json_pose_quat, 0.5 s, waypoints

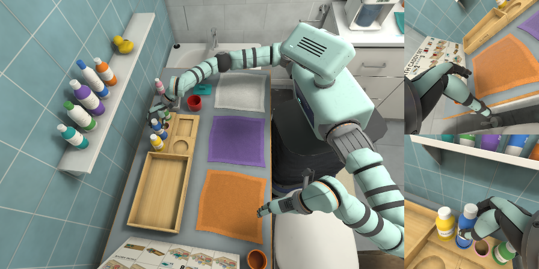R 782 -60 923, 21 53 -82, 93 -36 1, 35, tips 13 15 104, 18 63 105, 4 63 105. L 415 377 942, 0 0 -100, -100 0 0, 81, tips 13 10 103, 18 -89 104, 3 -89 105. Base. Camera 588 478 1693, 1 -50 -86, -98 18 -11
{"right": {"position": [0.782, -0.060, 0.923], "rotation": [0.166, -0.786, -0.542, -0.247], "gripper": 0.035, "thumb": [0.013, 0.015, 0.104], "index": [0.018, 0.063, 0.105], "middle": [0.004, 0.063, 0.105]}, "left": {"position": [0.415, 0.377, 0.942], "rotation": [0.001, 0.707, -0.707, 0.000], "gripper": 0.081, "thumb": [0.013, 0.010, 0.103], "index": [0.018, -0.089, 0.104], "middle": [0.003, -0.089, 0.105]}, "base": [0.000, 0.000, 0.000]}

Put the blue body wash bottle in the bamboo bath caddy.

{"right": {"position": [0.782, -0.061, 0.913], "gripper": 0.020, "thumb": [0.015, 0.032, 0.101], "index": [0.018, 0.052, 0.103], "middle": [0.003, 0.057, 0.103]}, "left": {"position": [0.415, 0.378, 0.942]}}
